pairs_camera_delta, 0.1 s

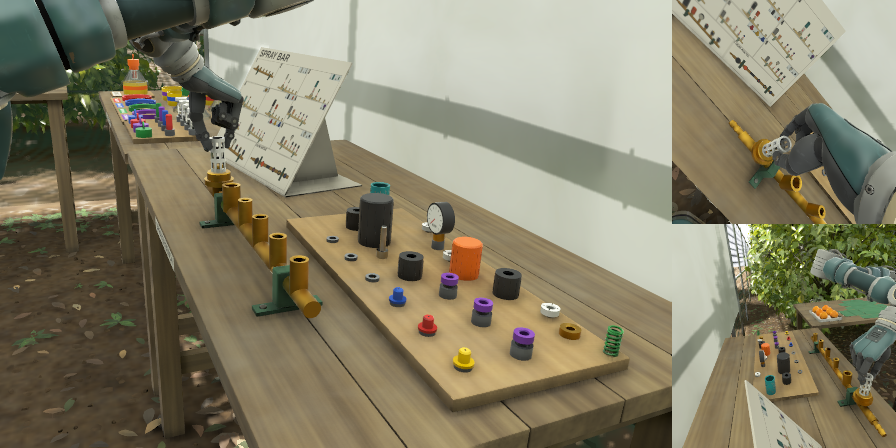R -210 -144 1043, -2 94 34, 74 -22 63, 10, tips 15 30 124, 15 66 125, 6 45 63, -10 43 56, -22 42 51. Base. Camera 369, 4 -94 -34

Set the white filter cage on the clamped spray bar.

position x=+0 y=+0 z=+0 grip=-10 thumb thumb_x=+1 thumb_y=+2 thumb_z=+0 index index_x=+0 index_y=-3 index_z=-1 middle middle_x=+0 middle_y=+0 middle_z=+0 ring ring_x=+0 ring_y=+0 ring_z=+0 little little_x=+0 little_y=+0 little_z=+0
